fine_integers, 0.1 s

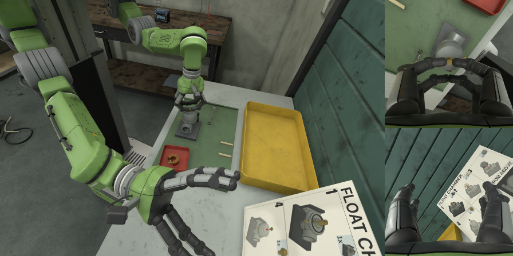R 671 -357 293, 99 -1 11, 9 -59 -80, 126, tips 18 -74 147, 18 74 147, -18 74 147, -18 -74 147. L 432 49 119, 0 0 -100, -78 -63 0, 8, tips 18 12 130, 18 -11 130, -18 -7 130, -18 5 130. Base. Camera 657 -460 591, -26 64 -72, 90 43 7
67085,-35712,29282,-15481,7910,-17387,12610,1844,-7395,14662,1842,7390,14663,-1842,7388,14664,-1842,-7384,14666,43237,4928,11882,-28299,13579,4,764,1822,1235,12993,1842,-1129,13020,-1842,-672,12954,-1842,541,12962,0,0,0

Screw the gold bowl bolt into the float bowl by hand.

67075,-35727,29280,-15479,7912,-17385,12610,1844,-7381,14668,1842,7362,14675,-1842,7362,14675,-1842,-7362,14674,43204,4837,11825,-28474,13207,22,449,1822,1135,12993,1842,-1029,13020,-1842,-572,12954,-1842,441,12962,-17,10,1
